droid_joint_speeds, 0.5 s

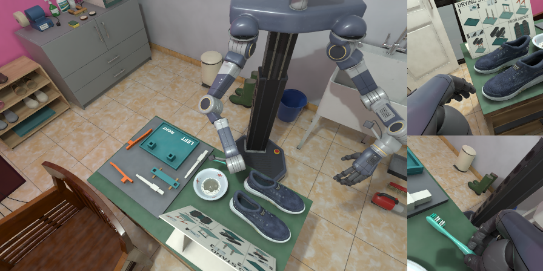R joints 29 51 -74 51 62 -113 -150, 426 -246 33, -2 -11 -99, -99 11 1, 4, tips 16 35 124, 20 55 125, 5 53 125, -12 49 121, -28 52 109. L joints 57 50 -61 83 77 -77 -10, 521 211 204, -20 -37 -91, -88 47 0, 92, tips 15 6 124, 21 -100 125, 4 -100 125, -12 -101 122, -28 -100 104. Torso joints 712. Base. Camera 1005 -270 1039, -59 -9 -80, -9 99 -5

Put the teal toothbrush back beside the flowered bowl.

[-0.03, 0.02, -0.11, -0.12, 0.09, 0.12, -0.04, 1.00, 0.000, 0.000, 0.000, 0.001, 0.006, 0.004, 0.000, 0.000, 0.000, 0.000, 0.000, 0.000, 0.000, 0.000, 0.000, 0.00, 0.00, 0.00, 0.00, 0.00, 0.00, 0.01, 0.04, 0.000, 0.000, 0.000, 0.000, 0.000, 0.000, 0.000, 0.000, 0.000, 0.000, 0.000, 0.000, 0.000, 0.000, 0.000, -0.002, 0.000, 0.000, 0.000]
